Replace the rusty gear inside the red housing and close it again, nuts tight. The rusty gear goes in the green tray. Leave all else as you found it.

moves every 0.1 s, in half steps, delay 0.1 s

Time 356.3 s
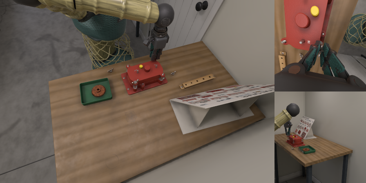C562 R526640382500600500472500596012e408557372

R500508500500522500500
R498504502500544500500e504484512
R498504500500568500500
R498504500500586500500e508464531
R498504500500594502500
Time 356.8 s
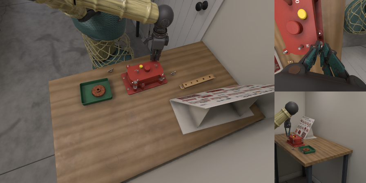C562 R526641382501600500519500598012e410551376

R498504500500596502500e516458540
R498504500500596502500
R498504500500592502500e518456544
R498504500500578502500
R498504500500558502500
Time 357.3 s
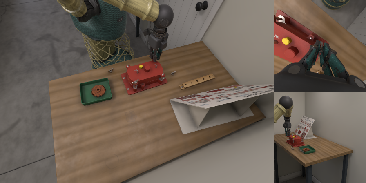C562 R526641382501600500585500552012e414540387

R498502500500532502500
hold
hold
R498504500500502502522
hold
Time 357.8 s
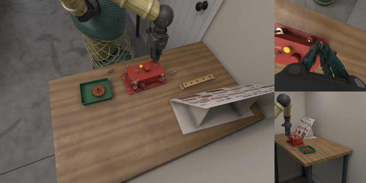C562 R526641382500600500592500539014e415537390

hold
R500498502500500500500
R502498502
hold
hold
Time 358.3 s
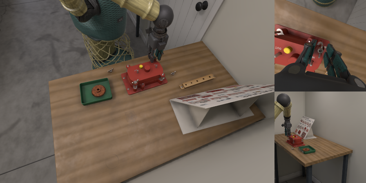C562 R526641382500600500592500539034e415537390

hold
hold
R500496502500484500500e492510487
R500492502500470500500
R500486500500466500500
R500478500500466500500
